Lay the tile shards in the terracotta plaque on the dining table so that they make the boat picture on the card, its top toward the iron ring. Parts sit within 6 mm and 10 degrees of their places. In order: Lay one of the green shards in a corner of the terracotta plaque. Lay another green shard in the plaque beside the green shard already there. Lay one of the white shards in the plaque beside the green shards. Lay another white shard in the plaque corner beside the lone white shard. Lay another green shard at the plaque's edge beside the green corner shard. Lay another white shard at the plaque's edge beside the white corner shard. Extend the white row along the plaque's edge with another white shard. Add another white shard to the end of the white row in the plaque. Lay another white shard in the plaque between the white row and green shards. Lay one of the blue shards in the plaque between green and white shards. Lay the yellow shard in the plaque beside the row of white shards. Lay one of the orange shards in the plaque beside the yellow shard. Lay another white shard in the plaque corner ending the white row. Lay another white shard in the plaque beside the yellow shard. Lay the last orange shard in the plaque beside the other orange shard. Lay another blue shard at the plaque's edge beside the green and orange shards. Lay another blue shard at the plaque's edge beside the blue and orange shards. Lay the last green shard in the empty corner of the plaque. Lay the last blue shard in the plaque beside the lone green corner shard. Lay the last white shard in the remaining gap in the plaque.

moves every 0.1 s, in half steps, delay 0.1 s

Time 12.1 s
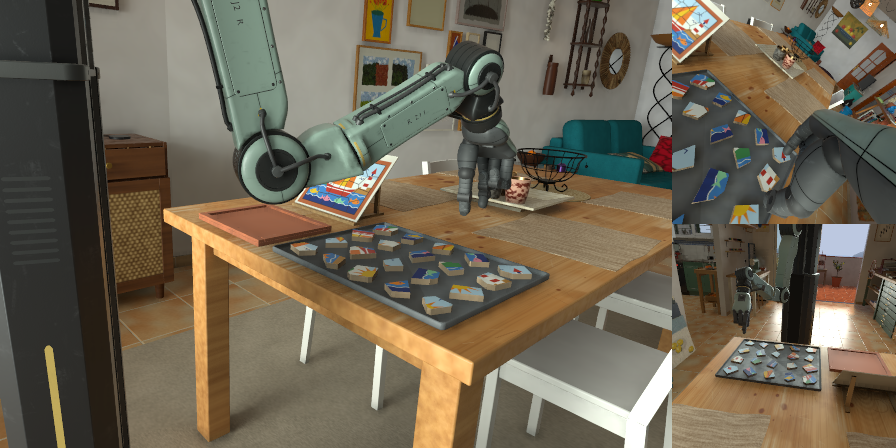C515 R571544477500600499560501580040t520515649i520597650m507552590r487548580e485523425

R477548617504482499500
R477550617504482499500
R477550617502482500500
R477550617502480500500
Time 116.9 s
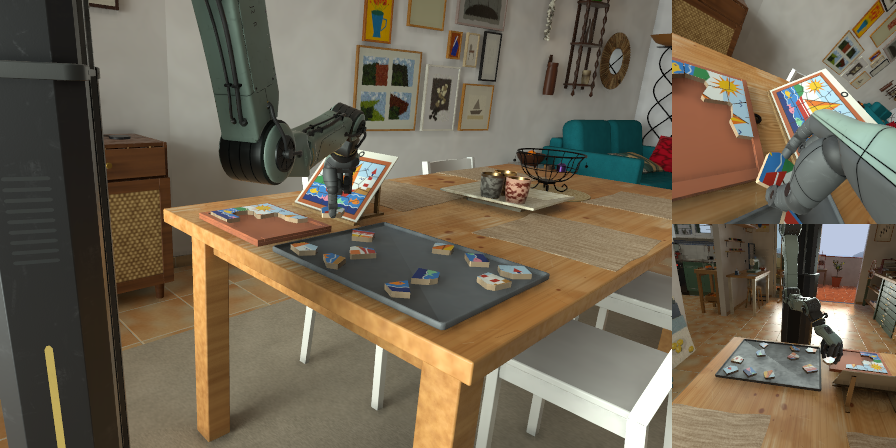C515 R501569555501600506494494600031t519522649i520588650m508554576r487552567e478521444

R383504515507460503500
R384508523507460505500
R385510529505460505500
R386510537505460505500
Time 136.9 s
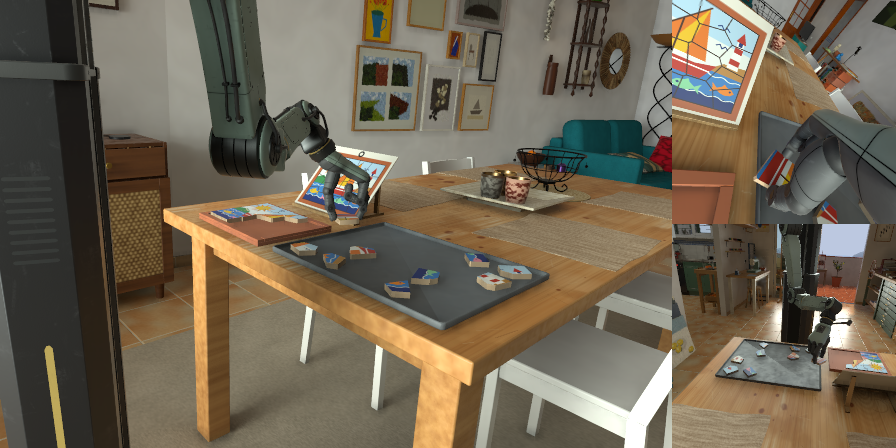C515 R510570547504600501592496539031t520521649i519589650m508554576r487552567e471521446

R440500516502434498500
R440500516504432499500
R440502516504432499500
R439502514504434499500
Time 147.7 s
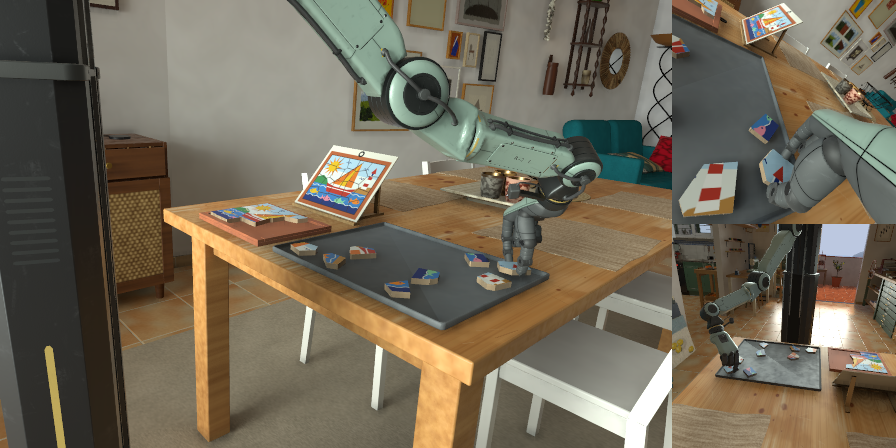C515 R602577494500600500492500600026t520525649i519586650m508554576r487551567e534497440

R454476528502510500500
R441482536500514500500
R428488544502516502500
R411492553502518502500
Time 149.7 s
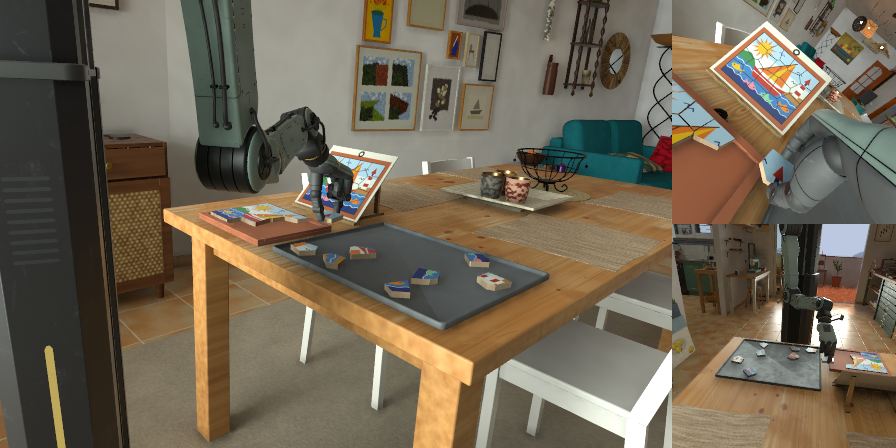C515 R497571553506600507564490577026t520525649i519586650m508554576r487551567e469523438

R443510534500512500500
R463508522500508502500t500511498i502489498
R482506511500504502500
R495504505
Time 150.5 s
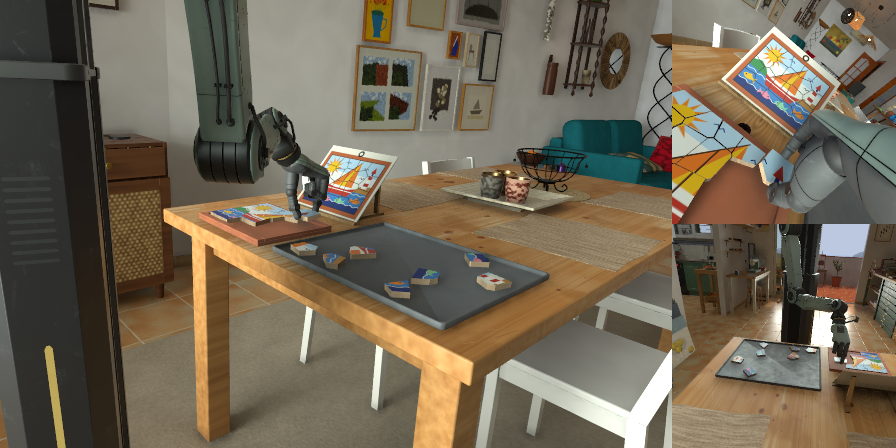C515 R488573558507600507569490571026t519525649i520586650m508554576r487551567e467522444

R502522500
R502520500
R502518500
R502514502
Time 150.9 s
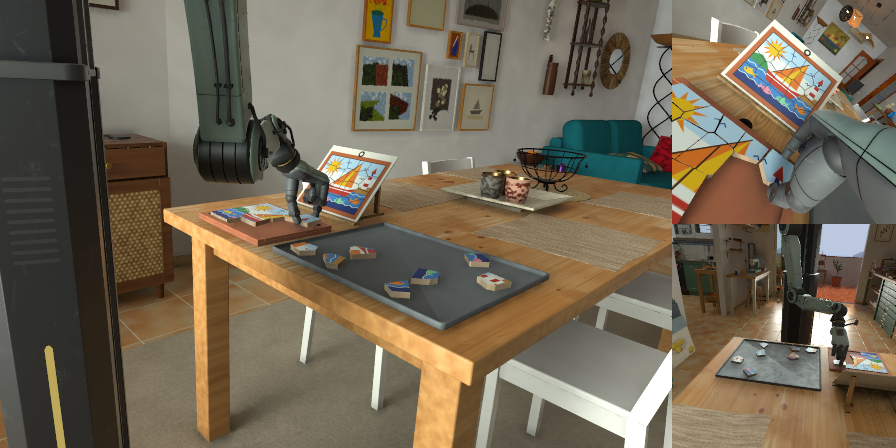C515 R488577558507600507570490571026t519525649i520586650m508554576r487551567e467522444

R503510504
R505506505
hold
hold
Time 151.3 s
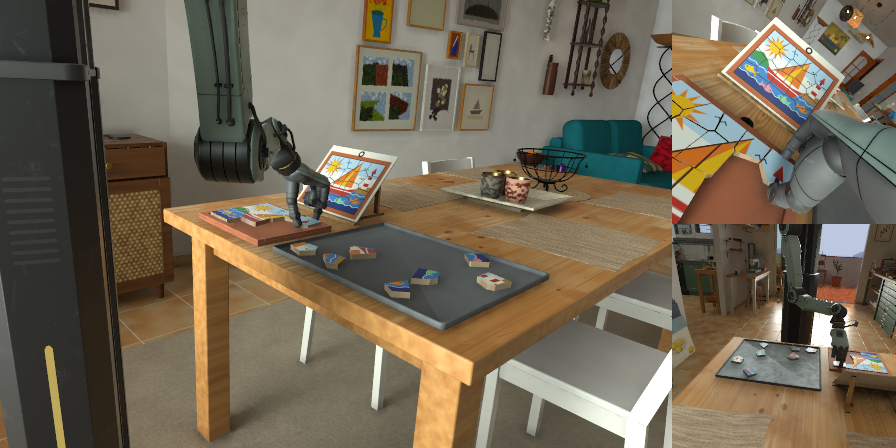C515 R488578559507600507570490571026t519525649i520586650m508554576r487551567e467522445

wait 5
Rt500506499i500494499
Rt500501500i500499500
Rt500499500i500501500
hold
Rt500499500i500501500
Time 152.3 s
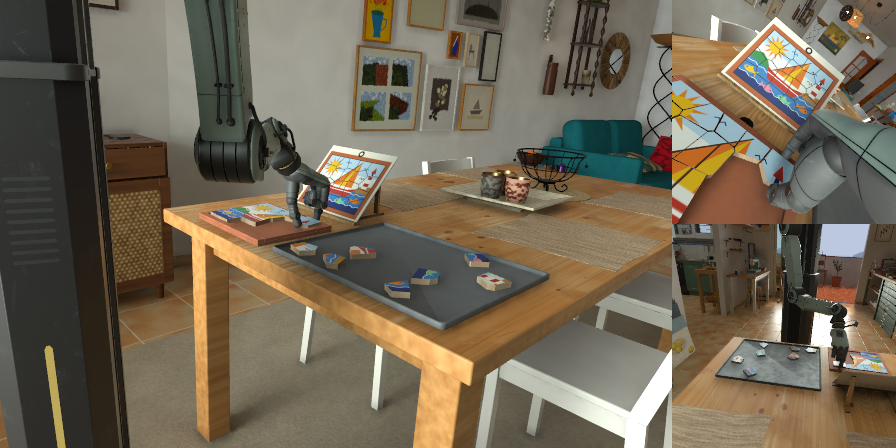C515 R488578559507600507570490571028t519524649i520588650m508554576r487551567e467522445

R500502502t500499500i500501500
Rt500497500i500503500m500499503r500499502
Rt500498500m500499507r500499506
Rr500498509
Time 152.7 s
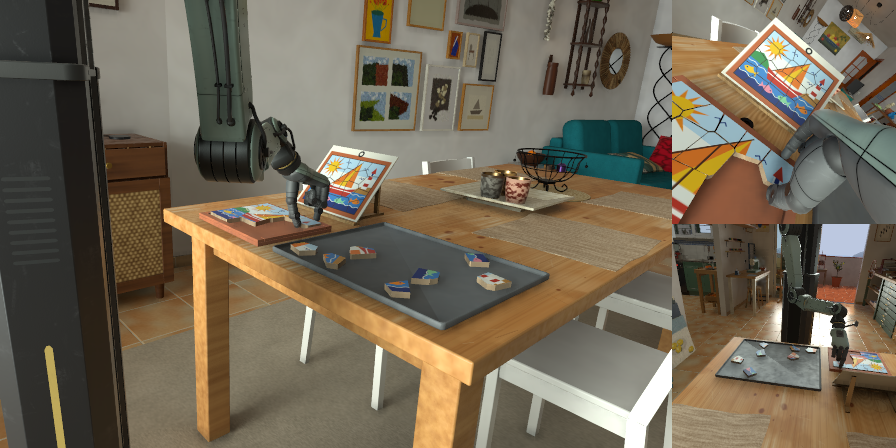C515 R488578559507600507570490571030t519523649i520589650m508554576r487551567e467522445

Rm500500507r500498508
R502498500t500497500i500503500m500500507r500499506
R502492500m500499506r500499504
R503484491
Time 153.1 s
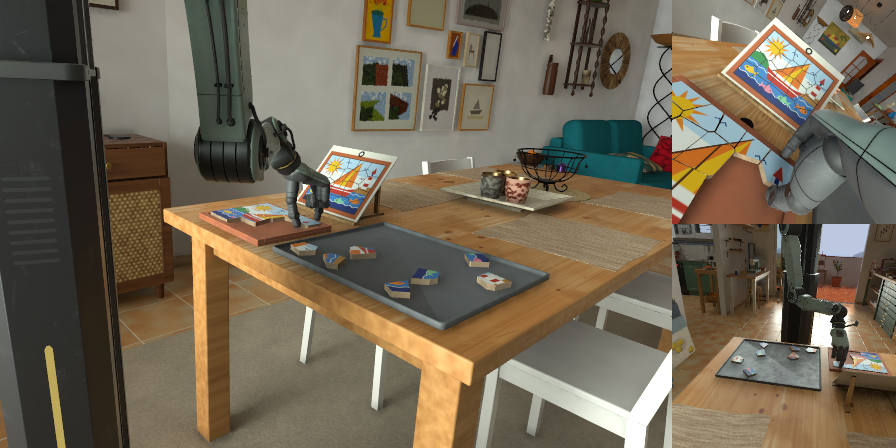C515 R488577559507600507570490571033t519520649i520592650m508553587r487549578e467522445

R504478473498502500500
R506476452498504502500
R505480434497504505500
R507488420
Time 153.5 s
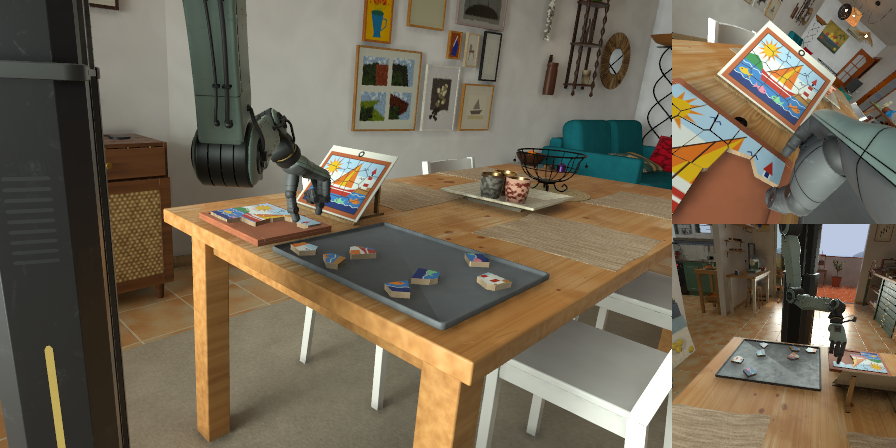C515 R489572551506600506571491569035t519519649i520594650m508552589r487548579e467524436

R507496408494504503500
R508504401495506505500
R510510401495506505500
R509514407495504505500
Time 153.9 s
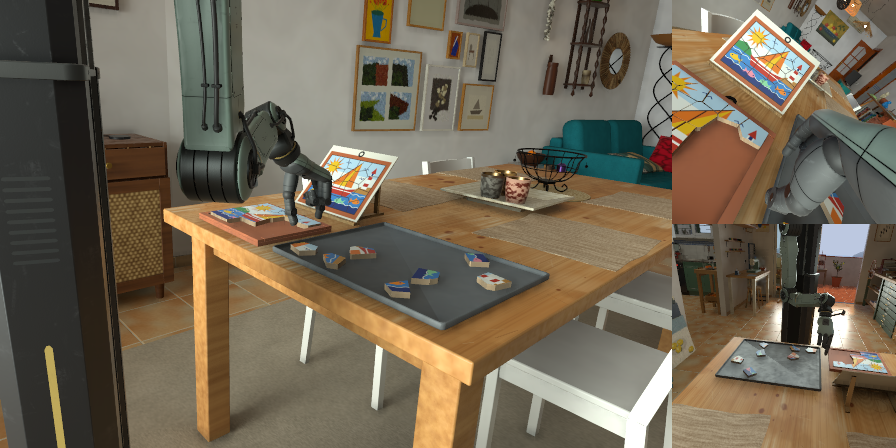C515 R489570533503600504573495568035t519519649i520594650m508552589r487548579e467525422

R507516422495504505500
R507518444
R504516465496502501500
R503510481
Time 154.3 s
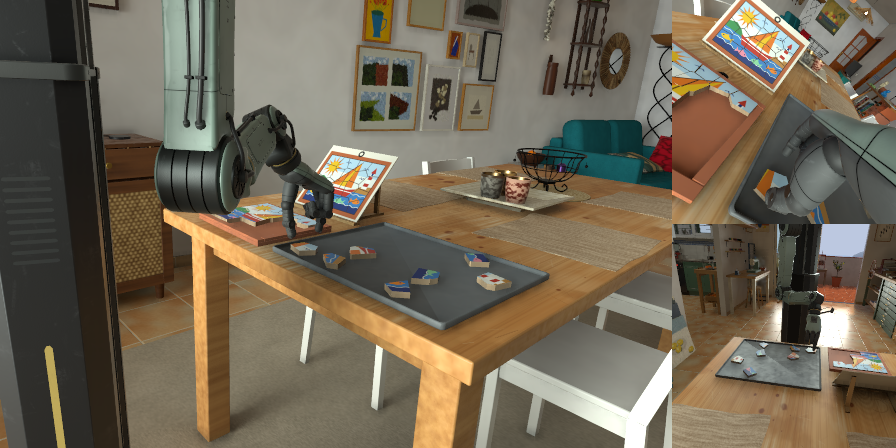C515 R490573514500600501576499565035t519519649i520594650m508552589r487548579e465524405

hold
hold
hold
R502514502
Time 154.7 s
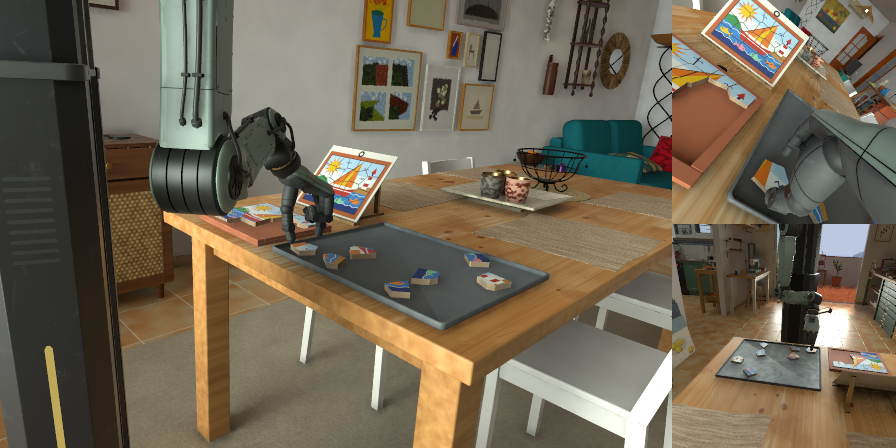C515 R490574512500600500576499565035t519519649i520594650m508552589r487548579e465524405

R502526502
R502528502500500502500
R502526502t501501500i500499500
R502520502
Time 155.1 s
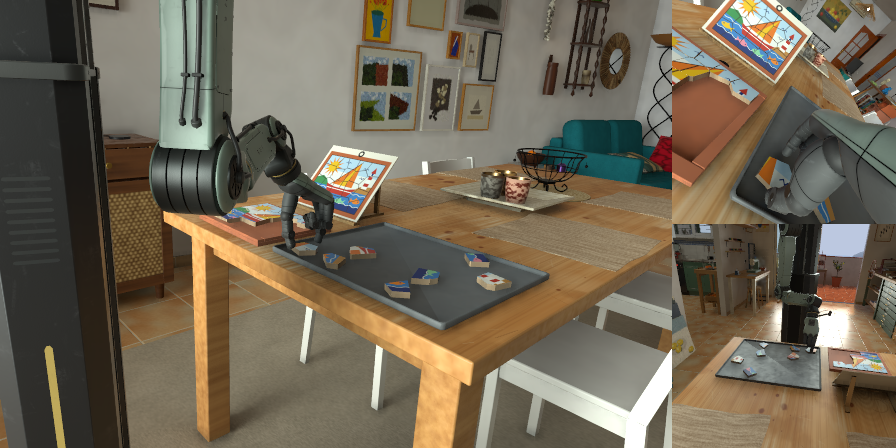C515 R490578513500600500576500565035t519519649i520594650m508552589r487548579e465524405

R502514502t500501500
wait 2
Rt500502500i500498500
Rt500505500i500495500
Rt500508500i500492500
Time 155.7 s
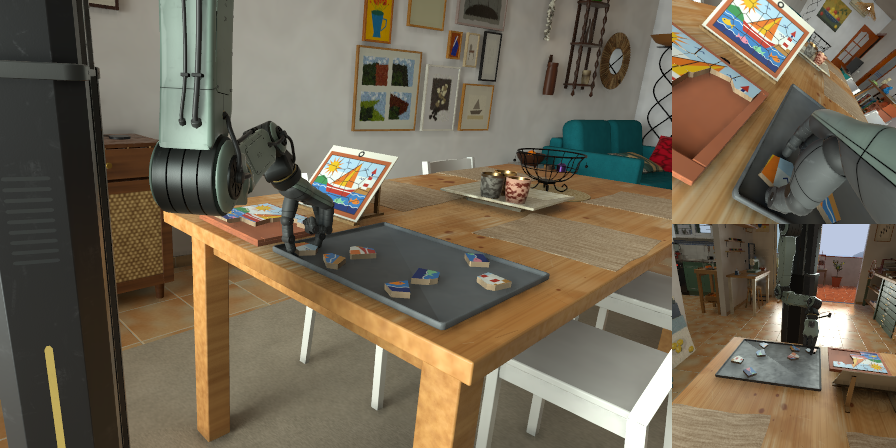C515 R490580513500600500576500565033t519520649i520593650m508552589r487548579e465524405

Rt500510500i500495500
Rt500504500i500495500
Rt500500499
Rt500504499i501492499m500500498r500501498
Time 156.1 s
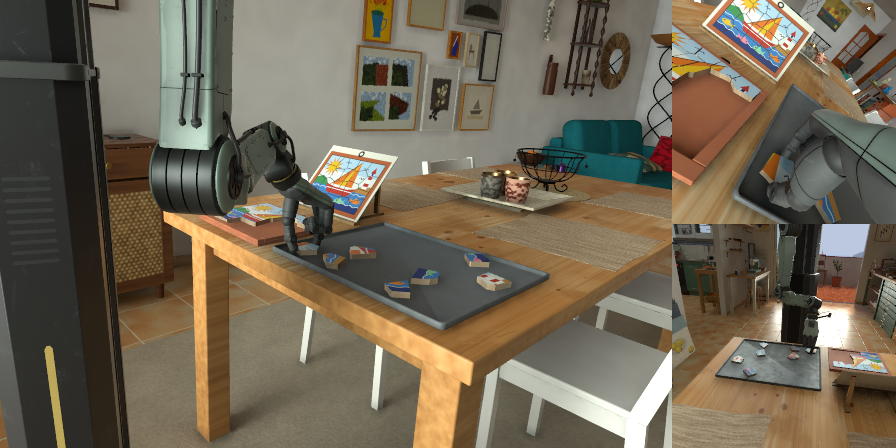C515 R490580513500600500576500565025t519526649i520588650m508552589r487548579e465524405

Rt501509498i501489498m500500496r500500496
Rt501511498
Rt501513498i501489498m500500496r500500496
Rt501512498m500500496r500500497
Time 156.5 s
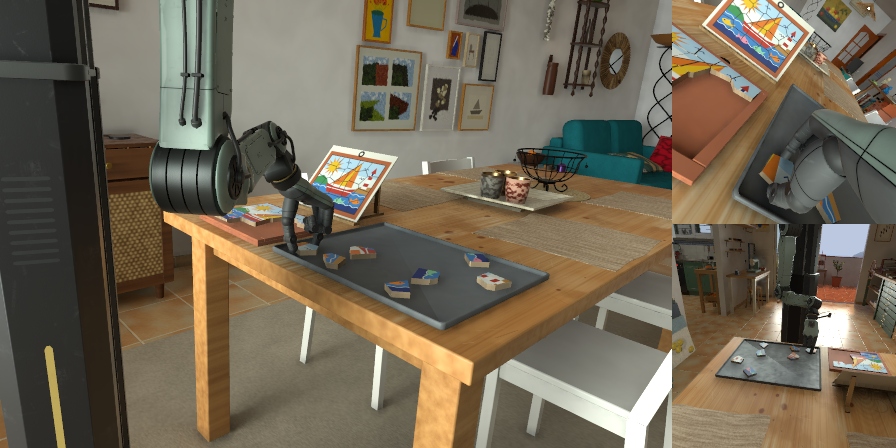C515 R490580513500600500576500565024t519525648i520585650m508552586r487548576e465524405

Rm500500496r500500497
Rm500500496r500501497
R502500500
R502492502m500500496r500501497
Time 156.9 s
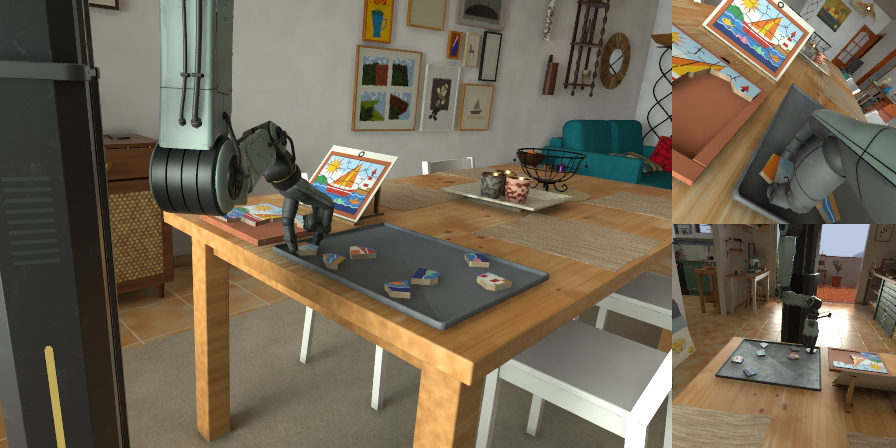C515 R490580513500600500576500565024t519526648i520585650m508552580r487549572e465524404

R501482506
R493474521500498498500m500501497r500501497
R486468539501496496500
R479470560503496495500
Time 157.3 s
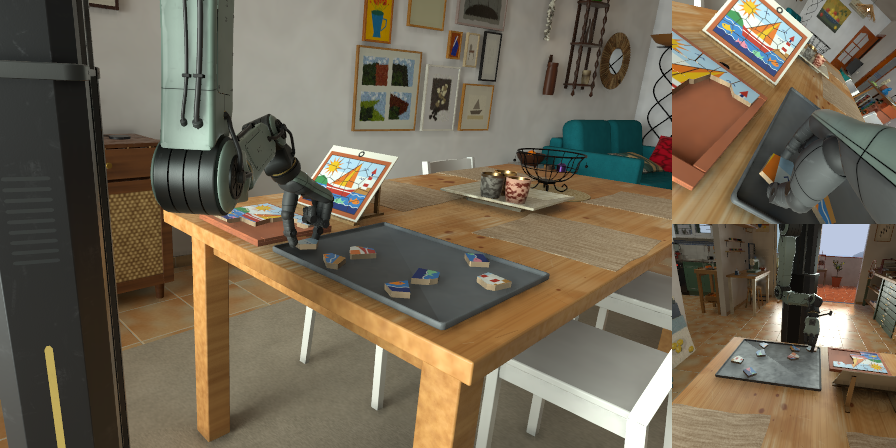C515 R489575516501600501575499566024t519526648i520585650m508553577r487550569e466525408

R473476580505494495500m500501499r500502499
R467488593507492495500
R464498603507490493500
R463504605507490493500
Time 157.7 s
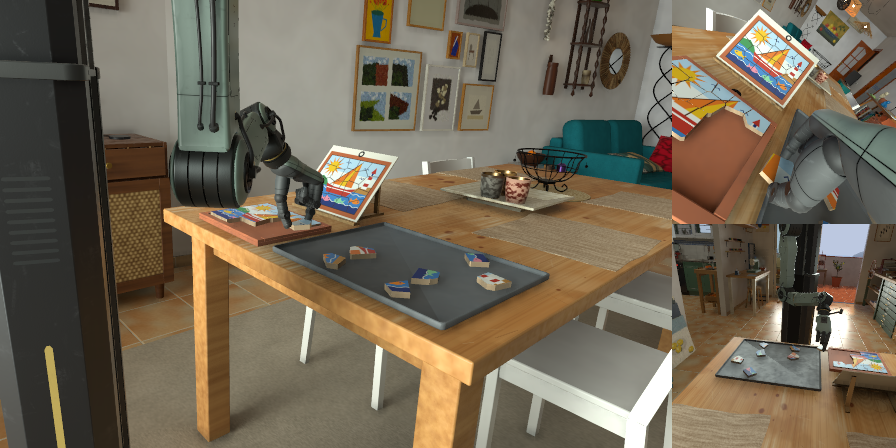C515 R483570534505600505571493570025t519526648i520585650m508554576r487552567e466525425

R462506603509492494500
R468510588509492494500
R475510571507494495500
R484508549506496497500
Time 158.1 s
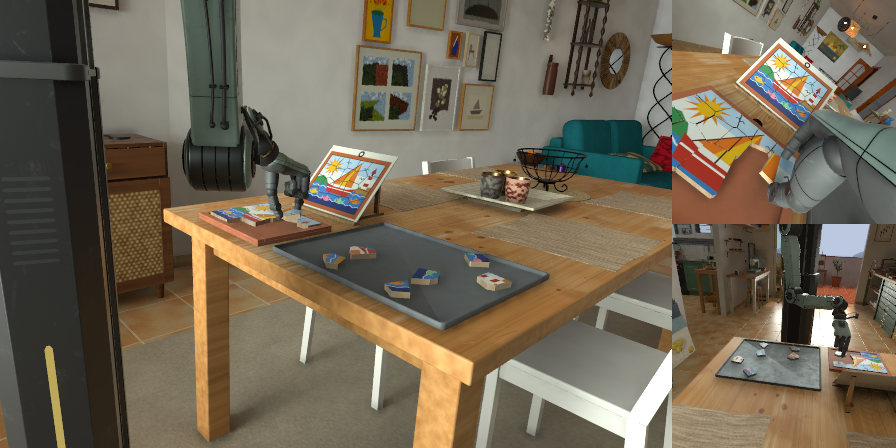C515 R476571554510599510567486573025t519526648i520585650m508554575r487552567e464523438

R491506530
R498506512502498500500
R501504504
hold
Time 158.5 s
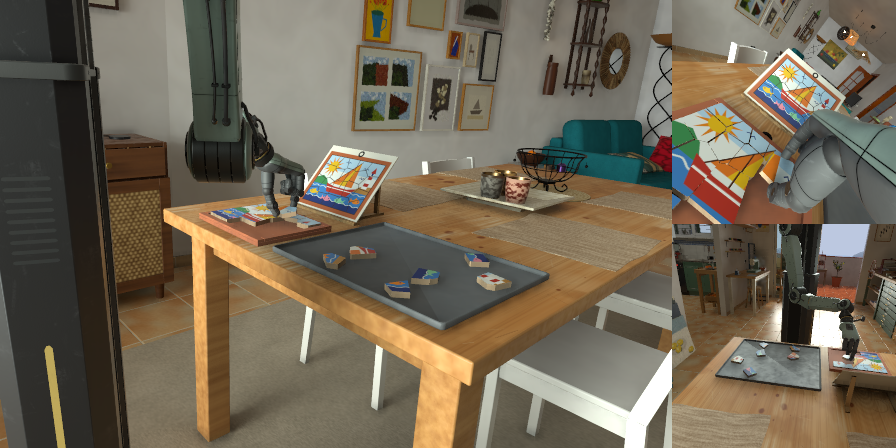C515 R473572561512599513565483574025t519526648i520585650m508554575r487552567e463522444

hold
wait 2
R504504499
hold
hold
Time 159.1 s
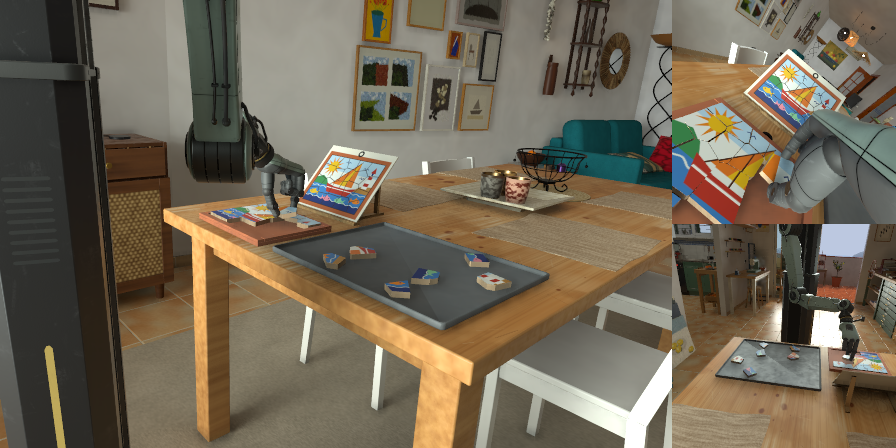C515 R473572561512598513565483574025t519526649i520585650m508554575r487552567e463522444

hold
R500508500
R500514498
R500518498
R502520500
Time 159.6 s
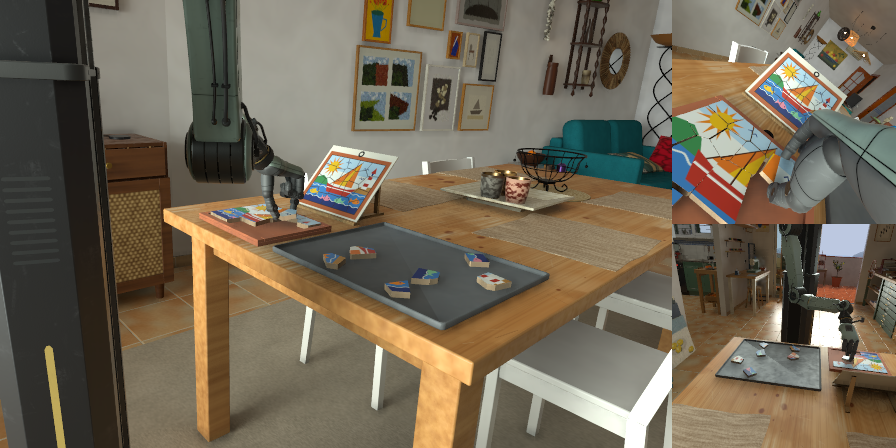C515 R473574561512599513565483574025t519526648i520585650m508554575r487552567e463522444

R502518502
R502514502
R503508504
R501506504
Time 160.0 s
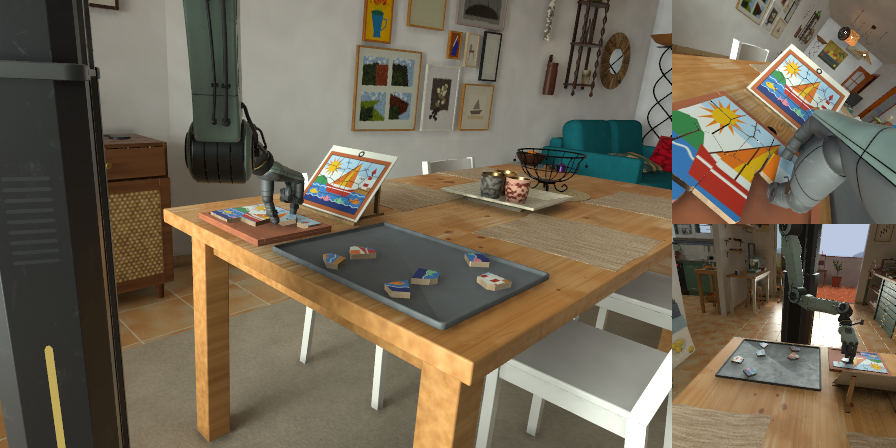C515 R473577561512598513565483574025t519526649i520585650m508554575r487552567e463522444

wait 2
R502502502
hold
Rt500509499i501491499
Rt500503500i500497500
Rt500499500i500501500
hold
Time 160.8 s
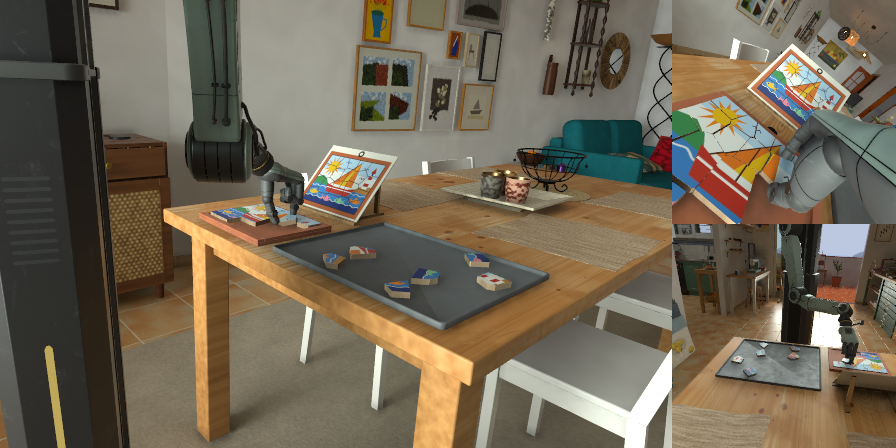C515 R473577561512598513565483574026t519525649i519586651m508554575r487552567e463522444

Rt500499500
Rt500499500i500501500
Rt500497500i500504500m500499503r500499503
Rt500498500m500498508r500498506
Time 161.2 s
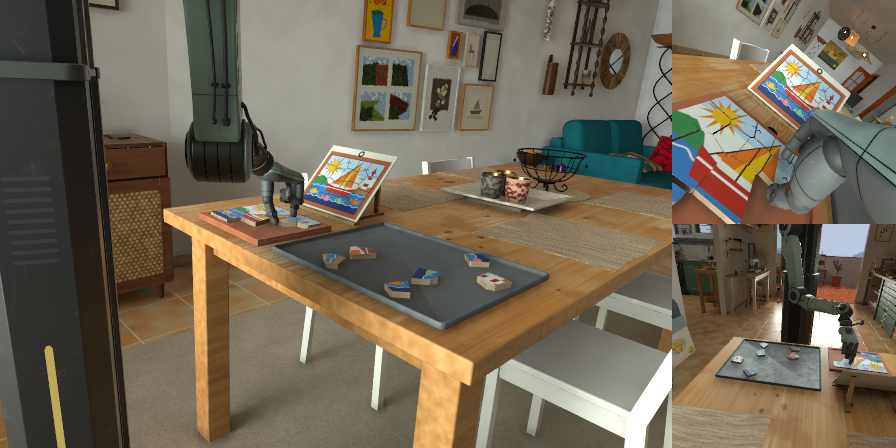C515 R473577561512598513565483574028t519524649i519587650m508554576r487552567e463522444

Rm500498509r500499506
Rm500499509r500499507
R502502500m500501506r500499506
R502496500t500496500i500504500m500501504r500498505
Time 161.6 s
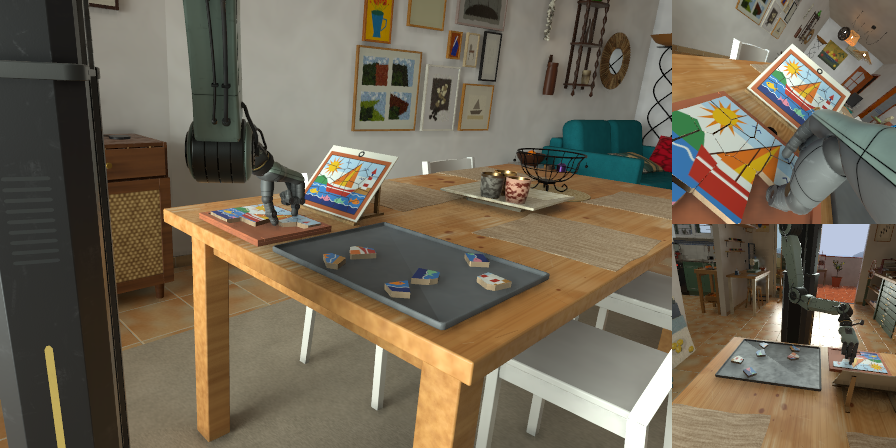C515 R473577561512598513565483574030t519522649i519591650m508552586r487550575e463522444

R506488497500502502500t500493500i500507500
R520480485498508502500t500492500i500507500m500500501r500499502
R536474470496514503500
R553474453496522503500m500500501
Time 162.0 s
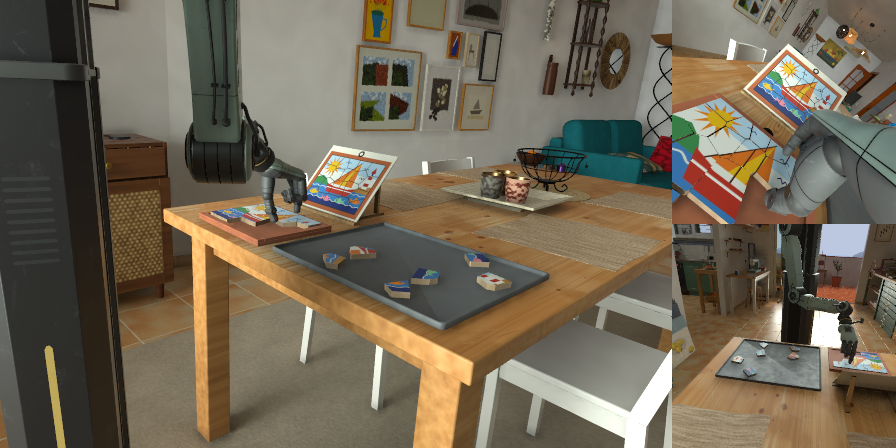C515 R476573559511599512568484571041t519515649i519597650m508552589r487548579e464522442

R567480438495528505500
R581488424495534507500
R590494418495538507500
R594502416493540507500
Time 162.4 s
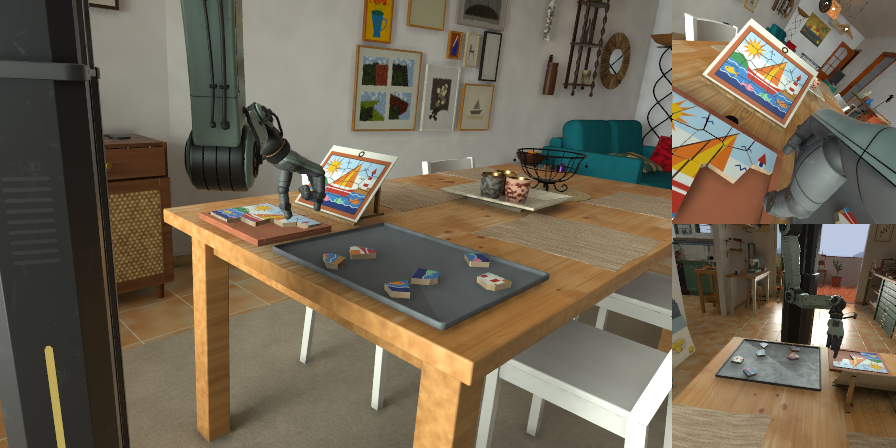C515 R488569546509599508581488558043t519513649i519598650m508553590r487548580e466524436

R593506414493540507500
R593512414495540507500
R591518414495538507500
R581520426497534505500
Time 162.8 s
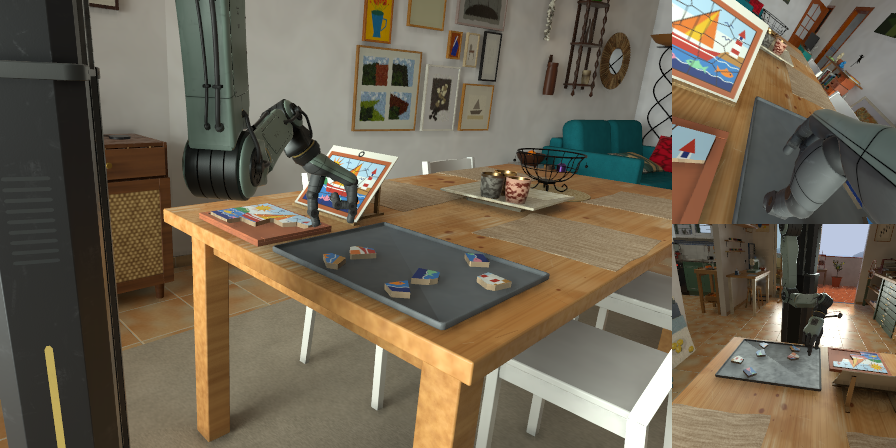C515 R511570524503600502596497528043t519513649i519598650m508553590r487548580e468525426

R565522441496528503500
R546520460496520503500
R529516477498512502500
R514510490
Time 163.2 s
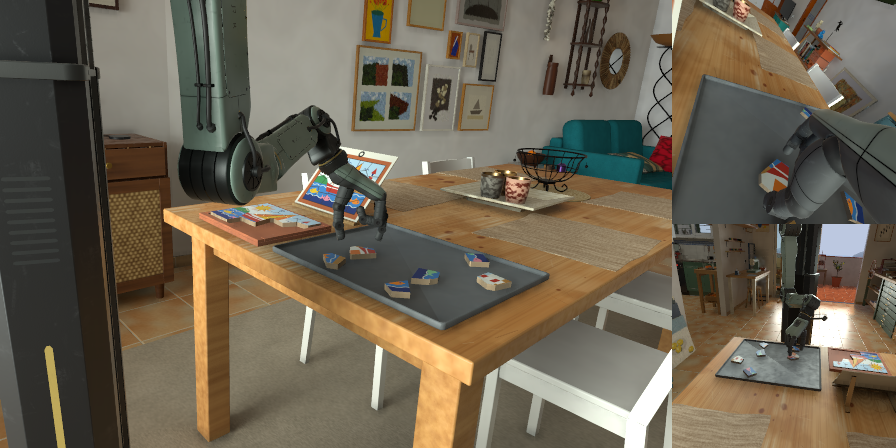C515 R522573512500600501599500511043t519513649i519598650m508553590r487548580e468525424

hold
hold
hold
hold
